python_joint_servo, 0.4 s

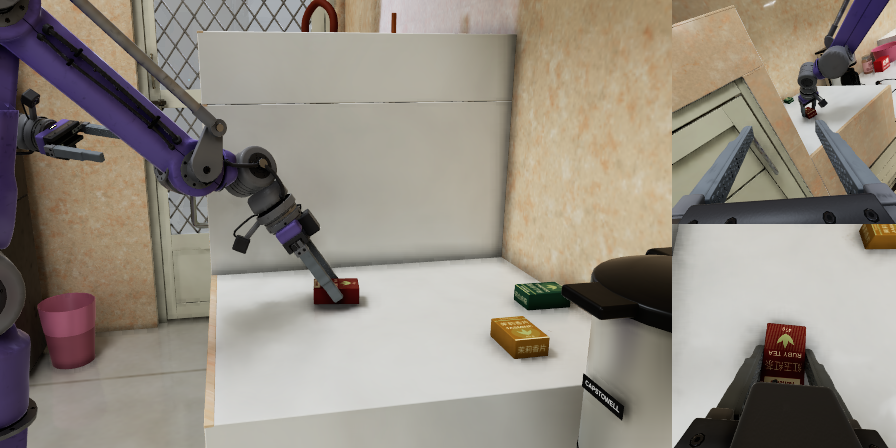R joints 18 2 124 -21 53 46, 391 -401 26, 34 -46 -82, -81 -59 0, 49. L joints 20 -16 114 87 91 60, 307 51 243, 30 -95 -11, -91 -25 -34, 80. Torso joints 210. Camera -371 -925 370, 80 55 -25, 56 -83 0
right.servo_j([0.312, 0.036, 2.157, -0.369, 0.932, 0.798])
right.gripper.move(0.049)
left.servo_j([0.347, -0.284, 1.993, 1.521, 1.594, 1.046])
left.gripper.move(0.080)
torso.move(0.210)

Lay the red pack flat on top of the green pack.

right.servo_j([0.413, 0.062, 2.000, -0.284, 0.895, 0.657])
right.gripper.move(0.048)
left.servo_j([0.346, -0.284, 1.993, 1.521, 1.593, 1.046])
